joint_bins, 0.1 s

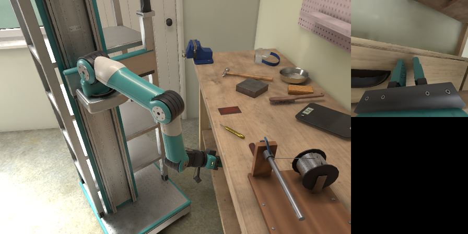R joints -19 96 87 -61 -36 -96, 609 242 15, 31 85 -43, -93 16 -34, 19. Torso joints 764. Camera 1164 -359 804, -69 46 -56, 58 81 -6

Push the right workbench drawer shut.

132 129 133 123 129 119 52 128
